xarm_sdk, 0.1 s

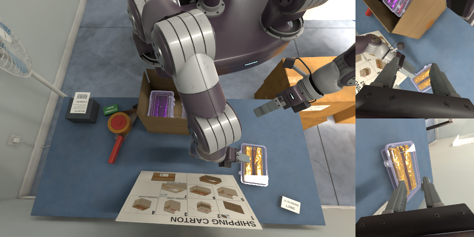R 407 49 109, 29 80 -53, 18 49 85, 36. L 278 106 305, -4 -50 -87, -25 84 -48, 65. Base. Camera 428 -214 825, -34 6 -94, 23 97 -2
right.set_servo_cartesian([407.2, 49.2, 108.6, 121.7, 0.1, 159.8])
right.set_gripper_position(322)
left.set_servo_cartesian([278.1, 105.6, 304.8, -151.1, -8.9, -168.6])
left.set_gripper_position(590)
base.move(0.0, 0.0, 0.0)

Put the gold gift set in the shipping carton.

right.set_servo_cartesian([418.3, 47.5, 73.4, 122.0, 0.6, 159.3])
left.set_servo_cartesian([277.8, 105.5, 304.7, -151.1, -8.9, -168.6])
base.move(0.1, 0.0, 0.0)
